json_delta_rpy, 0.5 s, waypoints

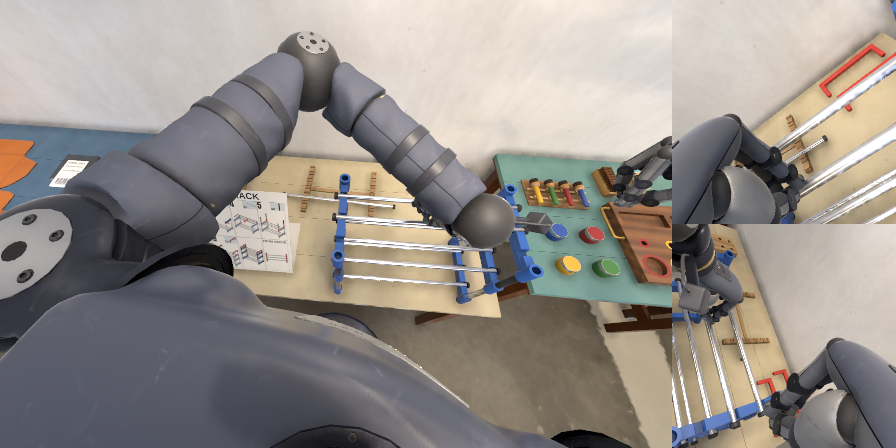R 464 -279 524, 1 1 -100, 43 90 1, 0, tips 13 41 124, 24 47 125, 6 51 124, -10 41 61, -21 40 55. L 424 -57 344, 0 2 -100, -93 -36 -1, 0, tips 16 -42 122, 25 -50 126, 5 -45 122, -10 -41 61, -22 -40 55. Base. Head 25 63. Camera 102 27 823, 41 19 -89, 42 -91 0

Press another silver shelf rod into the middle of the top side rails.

{"right": {"position": {"x": 4.4, "y": 0.0, "z": -0.8}, "rotation": {"roll": 0.0, "pitch": 0.2, "yaw": 0.0}, "thumb": {"thumb_x": 0.3, "thumb_y": 2.9, "thumb_z": -0.8}, "index": {"index_x": 0.9, "index_y": 2.0, "index_z": 0.0}, "middle": {"middle_x": 0.0, "middle_y": -0.6, "middle_z": -0.3}, "ring": {"ring_x": -0.1, "ring_y": 0.1, "ring_z": 0.0}, "little": {"little_x": 0.1, "little_y": 0.5, "little_z": -0.1}}, "left": {"position": {"x": -0.8, "y": 1.8, "z": -18.0}, "rotation": {"roll": 0.6, "pitch": 1.5, "yaw": -0.3}, "thumb": {"thumb_x": 0.0, "thumb_y": -4.8, "thumb_z": -0.9}, "index": {"index_x": -1.7, "index_y": 4.4, "index_z": -1.2}, "middle": {"middle_x": 1.0, "middle_y": -1.7, "middle_z": 2.0}, "ring": {"ring_x": 0.4, "ring_y": 0.1, "ring_z": 1.1}, "little": {"little_x": 1.0, "little_y": 0.0, "little_z": 2.0}}}
